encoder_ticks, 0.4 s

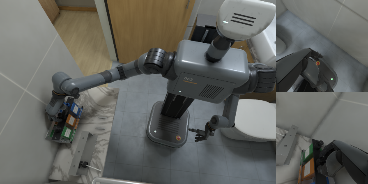R joints -13 40 46 110 48 -80 -3, 386 -654 980, 10 -4 -99, 93 -36 11, 23, tips 13 27 123, 25 66 124, 6 68 124, -13 41 60. L joints -55 15 -8 118 -151 50 -109, 195 139 662, 11 -76 -64, -26 -64 72, 96, tips 17 13 122, 29 -106 123, 6 -107 125, -18 -107 121. Torso joints 656. Base. Camera 510 -174 1700, -46 -15 -87, -28 96 -2
1898,2505,2577,3298,2591,1139,2014,23,13,27,123,25,66,124,6,68,124,-13,41,60,1419,2224,1957,3387,328,2614,809,96,17,13,122,29,-106,123,6,-107,125,-18,-107,121,656,0,0,2048

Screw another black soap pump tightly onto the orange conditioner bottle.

1928,2468,2492,3344,2307,1095,2332,8,22,50,116,24,57,122,6,55,119,-13,42,58,1419,2224,1957,3387,328,2613,809,96,17,13,122,29,-106,124,6,-107,125,-18,-107,121,656,0,0,2048
